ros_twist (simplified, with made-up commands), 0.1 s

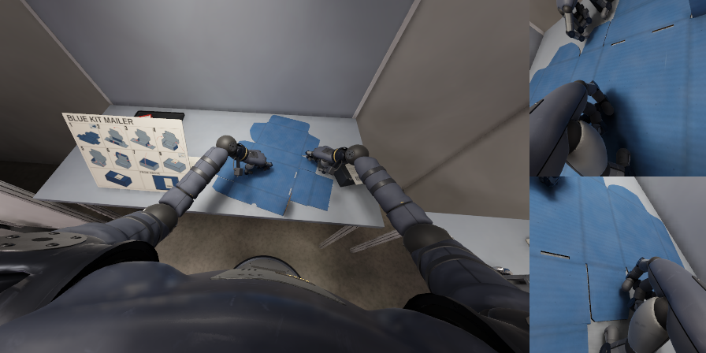R 608 -140 3, 6 7 -100, 66 75 9, 31, tips 16 15 107, 16 78 107, 6 44 74, -10 40 66, -22 39 60. L 534 109 -1, 1 0 -100, -42 91 0, 30, tips 16 -16 107, 16 -79 107, 6 -43 74, -10 -40 66, -21 -39 60. Base. Camera 116 11 670, 51 8 -86, 16 -99 0

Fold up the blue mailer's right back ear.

right_twist: {linear: {x: 0.005, y: 0.027, z: 0.000}, angular: {x: 0.00, y: 0.00, z: 0.00}}
right_gripper: {position: 0.031}
right_thumb: {thumb_x: 0.000, thumb_y: 0.000, thumb_z: 0.000}
right_index: {index_x: 0.000, index_y: 0.000, index_z: 0.000}
right_middle: {middle_x: 0.000, middle_y: 0.000, middle_z: 0.000}
right_ring: {ring_x: 0.000, ring_y: 0.000, ring_z: 0.000}
right_little: {little_x: 0.000, little_y: 0.000, little_z: 0.000}
left_twist: {linear: {x: 0.000, y: 0.000, z: 0.000}, angular: {x: 0.00, y: 0.00, z: 0.00}}
left_gripper: {position: 0.031}
left_thumb: {thumb_x: 0.000, thumb_y: 0.000, thumb_z: 0.000}
left_index: {index_x: 0.000, index_y: 0.000, index_z: 0.000}
left_middle: {middle_x: 0.000, middle_y: 0.000, middle_z: 0.000}
left_ring: {ring_x: 0.000, ring_y: 0.000, ring_z: 0.000}
left_little: {little_x: 0.000, little_y: 0.000, little_z: 0.000}
cmd_vel: {linear: {x: 0.000, y: 0.000}, angular: {z: 0.00}}
